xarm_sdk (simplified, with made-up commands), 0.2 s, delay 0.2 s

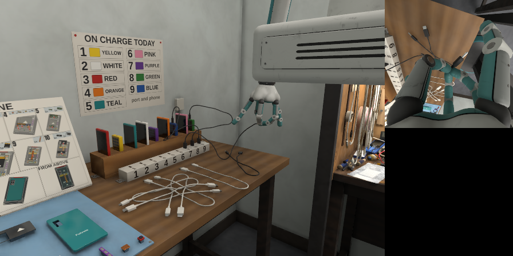R 404 -307 143, 6 4 -100, -77 64 -2, 0, tips 0 -6 134, 89 -29 145, 5 6 134, -6 7 134, -95 -31 143. Base. Camera -31 560 354, 65 -72 -23, -74 -67 -1
arm.set_servo_cartesian([403.9, -306.8, 143.0, -179.0, 4.1, -129.5])
arm.set_gripper_position(0)
arm.move_thumb(0.0, -6.3, 134.4)
arm.move_index(88.7, -28.6, 145.0)
arm.move_middle(5.2, 6.2, 133.8)
arm.move_ring(-5.6, 6.6, 134.4)
arm.move_little(-94.8, -30.6, 143.3)
base.move(0.0, 0.0, 0.0)

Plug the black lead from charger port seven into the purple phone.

arm.set_servo_cartesian([396.9, -307.5, 135.6, -179.6, 8.7, -146.2])
arm.move_thumb(0.0, 3.9, 126.1)
arm.move_index(88.4, -28.5, 145.1)
arm.move_middle(-0.9, -0.9, 126.7)
arm.move_ring(1.4, -1.5, 126.2)
arm.move_little(-99.0, -32.3, 141.0)
